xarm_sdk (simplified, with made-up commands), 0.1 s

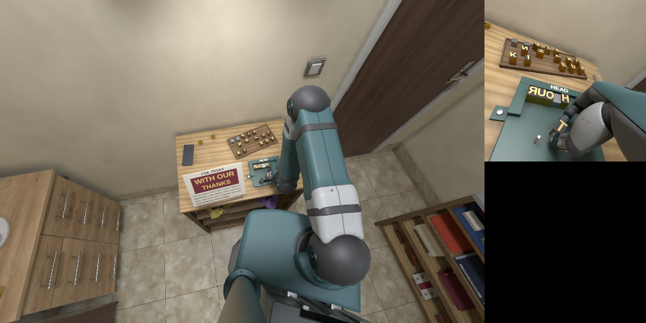R 406 154 32, -2 25 -97, 100 1 -1, 8, tips 16 30 124, 16 63 125, 6 44 67. Base. Head 14 63. Camera 1 188 950, 44 11 -89, 24 -97 0
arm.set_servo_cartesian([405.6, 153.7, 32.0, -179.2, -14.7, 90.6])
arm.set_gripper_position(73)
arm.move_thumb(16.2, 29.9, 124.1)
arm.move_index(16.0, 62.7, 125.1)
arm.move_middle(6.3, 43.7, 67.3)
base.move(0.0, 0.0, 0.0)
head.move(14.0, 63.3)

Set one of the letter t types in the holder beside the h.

arm.set_servo_cartesian([405.6, 154.7, 30.5, -179.2, -7.2, 101.1])
arm.set_gripper_position(0)
arm.move_thumb(16.1, 38.8, 122.0)
arm.move_index(17.0, 54.5, 122.8)
arm.move_middle(6.2, 43.6, 65.0)
base.move(-0.1, 0.0, 0.0)
head.move(13.9, 63.2)
